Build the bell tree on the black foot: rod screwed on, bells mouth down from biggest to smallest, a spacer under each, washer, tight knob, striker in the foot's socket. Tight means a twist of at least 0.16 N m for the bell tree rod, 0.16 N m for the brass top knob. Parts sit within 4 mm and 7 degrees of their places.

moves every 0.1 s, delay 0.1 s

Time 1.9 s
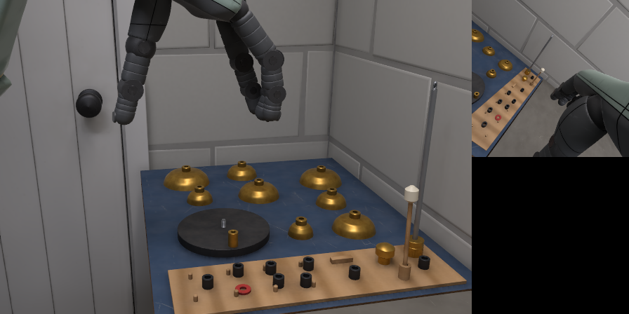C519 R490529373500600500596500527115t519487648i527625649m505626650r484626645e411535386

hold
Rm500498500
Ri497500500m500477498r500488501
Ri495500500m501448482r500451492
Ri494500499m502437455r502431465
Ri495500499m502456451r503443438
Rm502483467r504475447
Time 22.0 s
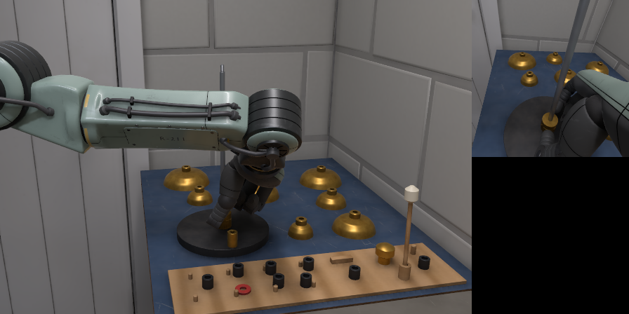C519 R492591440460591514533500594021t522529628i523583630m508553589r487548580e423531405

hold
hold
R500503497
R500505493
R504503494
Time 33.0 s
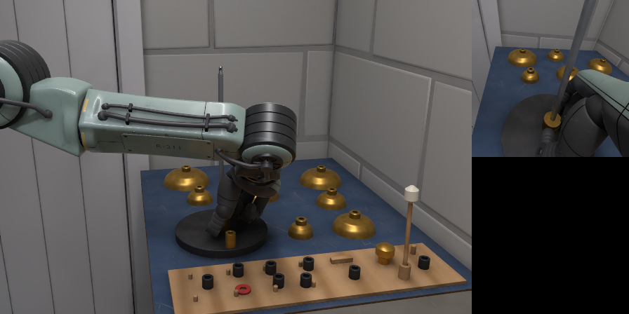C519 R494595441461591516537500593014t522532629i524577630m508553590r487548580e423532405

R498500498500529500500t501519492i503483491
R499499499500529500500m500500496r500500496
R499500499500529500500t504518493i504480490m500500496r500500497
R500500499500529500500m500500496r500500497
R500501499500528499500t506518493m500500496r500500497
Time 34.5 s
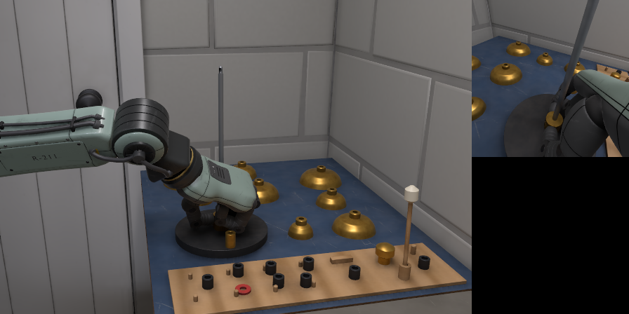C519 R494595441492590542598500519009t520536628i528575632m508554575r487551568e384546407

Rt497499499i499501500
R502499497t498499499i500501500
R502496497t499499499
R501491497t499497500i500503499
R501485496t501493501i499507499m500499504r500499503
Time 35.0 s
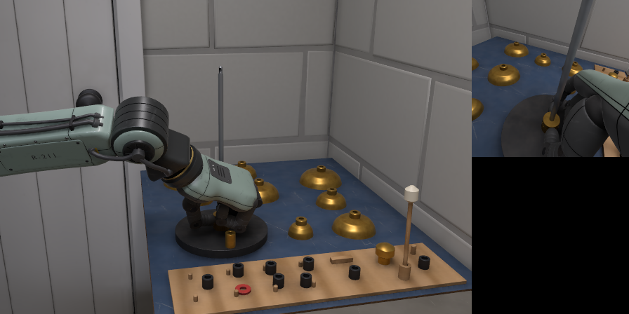C519 R495594440493590542598499518013t517534627i527578632m508553576r487550569e384546407

R501481492t503494501i497505499m500500507r500499507
R500481483t504498501m500499508r500499507
R500482473i498500499m500500507r500500506
R500487464500500501500t502501500m500500505r500500504
R499494457m500500504r500500503
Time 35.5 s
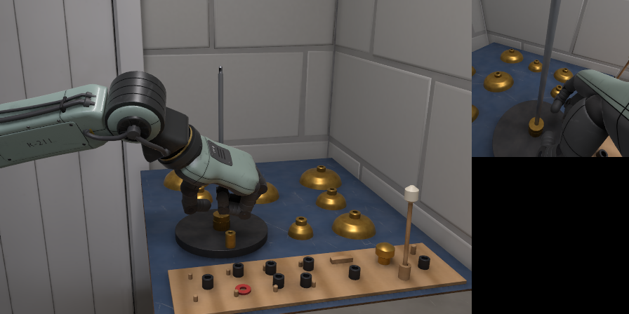C519 R495584430493591542598499518020t521529629i524584631m508552586r487549577e386545405

R497499453i499500500
R497502453
R497505456
R497508459
R496510466
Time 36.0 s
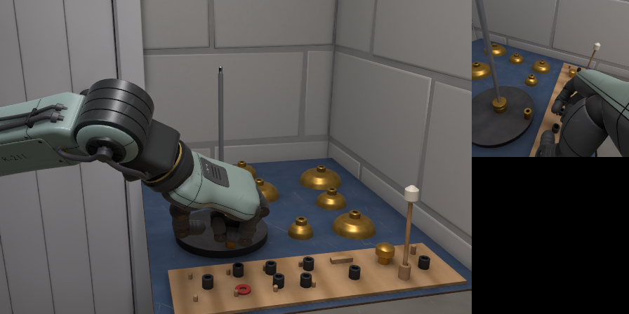C519 R493584405492590542598500518020t522529628i523584631m508552589r487548579e389544400

R496510476
R497511488
R497512497
R498508500
hold
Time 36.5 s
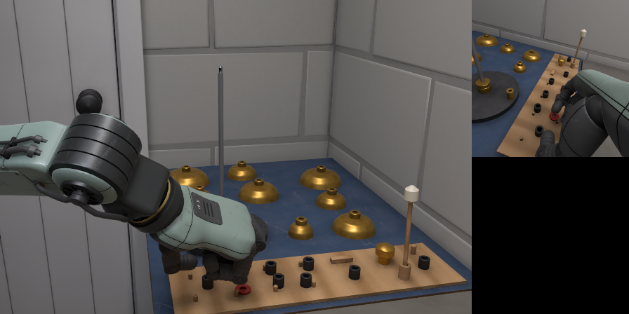C519 R491591396492590542598500519020t522529628i523584631m508552589r487548579e389544398

hold
R499505507t500502500i500498500
R498511512t501505500i501495500
R498514511
R499515506
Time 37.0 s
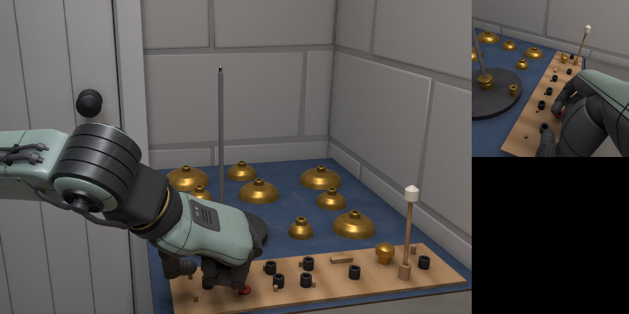C519 R491594399492590542598500519015t522532629i523580631m508552589r487548579e388545400

R499513502t500498500
R500509500t500503498i500494497m500500498r500500498
R500505500t500499500i500499500m500501500r500500501
Rt501500500i500499500r500500501
Rt500500501i500503501m500500501
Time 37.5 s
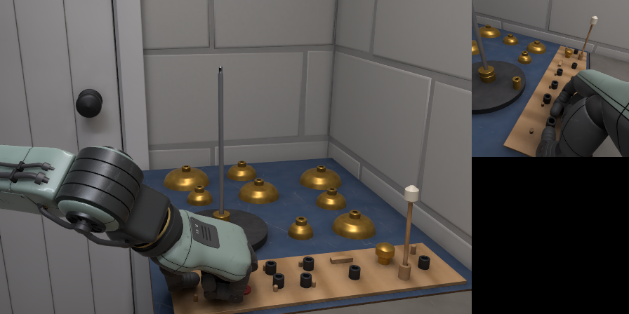C519 R491599400492590542598500518011t522534628i524576630m508553589r487548579e387545400

hold
Ri500499501
Rt499504500i500496500
Rt500505500i500495500
Rt500504500i500495500
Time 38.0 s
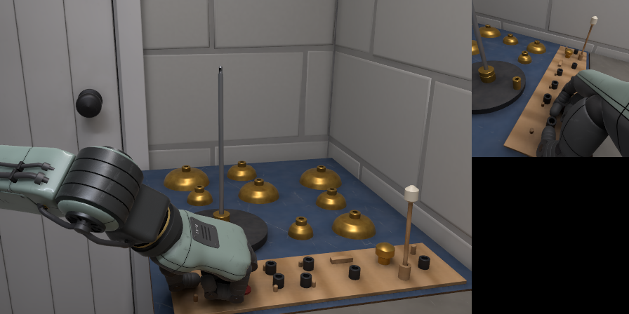C519 R491599400492591542598500518007t522538629i524574630m508552589r487548580e387545400

Ri500495500
Rt500501500i501495500
Rt500498499i500499499
Rt501502498i501497498m500500498r500500497
Rt501506496i501494496m500500496r500500496
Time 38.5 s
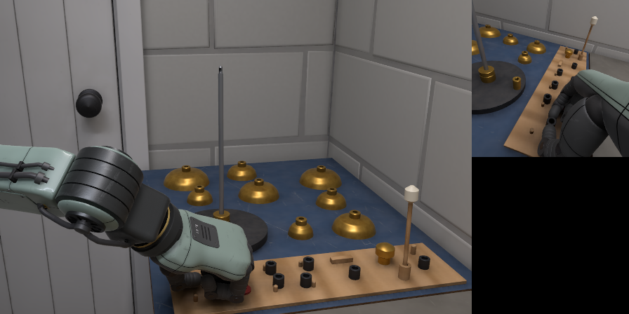C519 R491599400492591542598500518004t522538628i524570630m508552589r487549579e387545400

Rt501507497
R500499500t501508498i501493497m500500496r500500497
R500496500m500500496r500500497
R500492500m500500496r500500497
R500486500t501508497i502491496m500500496r500501497
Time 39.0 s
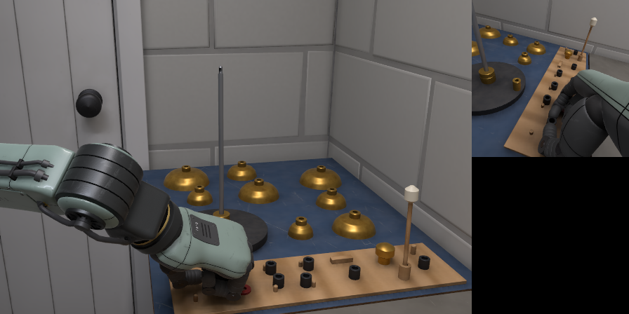C519 R491597400492591542598500518002t522540628i524570630m508552582r487549573e387545400

R500479501m500500496r500501497
R500470504500501500500
R501463509500502500500m500501497r500501497
R501459514500502500500
R502456519500503500500
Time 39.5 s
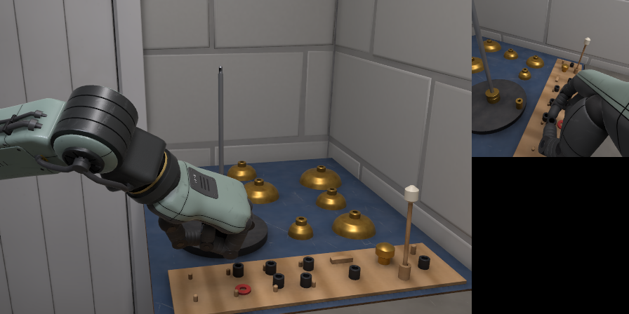C519 R491579404494591542599500516002t522540628i525569630m508553577r487550569e386545401

R502456522500504500500m500501499r499501499
R502456522501504500500
R503456523501504501500
R503457524501504501500
R503457524500504500500
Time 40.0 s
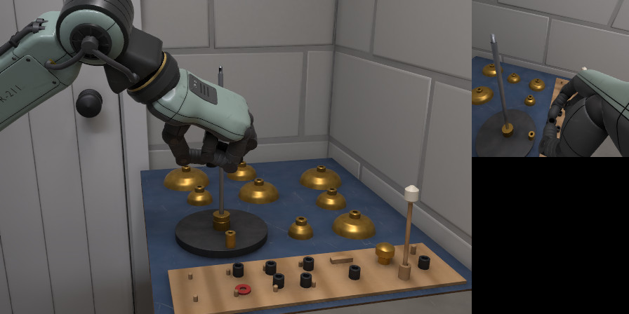C519 R493555417497591542600500507002t522540628i525569630m508554576r486551568e390544403

R503457524500505500500
R502457525501505500500
R502458525501504500500
R503461524500504500500
R503465524500504500500
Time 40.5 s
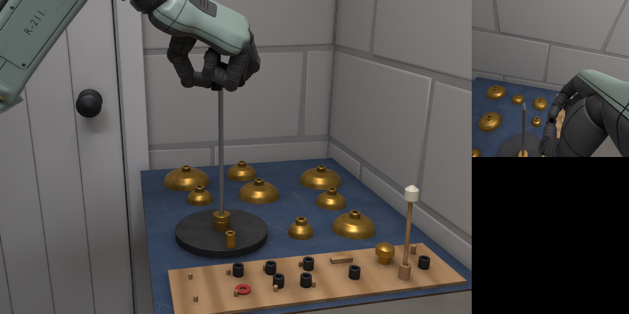C519 R494531430502591542600499497002t522540628i525569630m508554576r486551568e402541406

R502475523501503500500
R501485520501503500500
R500497515500502501500
R501505510
R501509504
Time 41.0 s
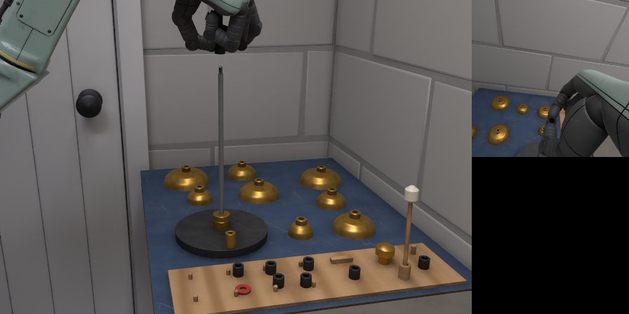C519 R495525440503591542600500493002t522540628i525569630m508554576r486551568e407540410

R500509501
R500505500
hold
R499500500500501499500t503508498
hold
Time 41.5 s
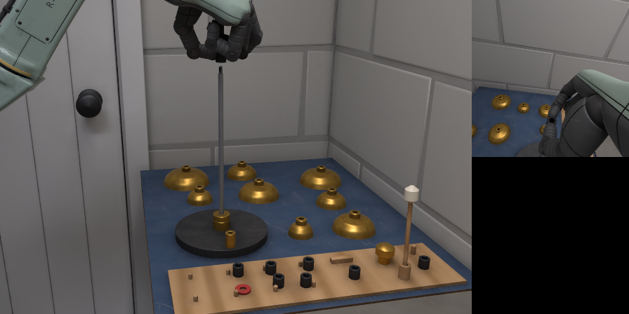C519 R495527440504591542600500492002t522540628i525569630m508554576r486551568e404541410

R500500500500500500500
R500501500
R500505500
R500509500
R500509500
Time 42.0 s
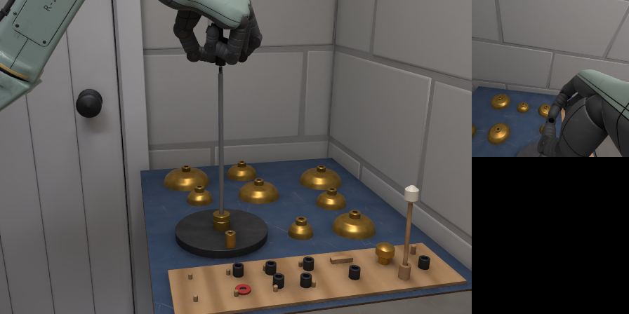C519 R495530440503591542600500492002t523540628i525569631m508554576r486551568e403541410

R501508500
R500506501
R498502501
R498501500
R498501498
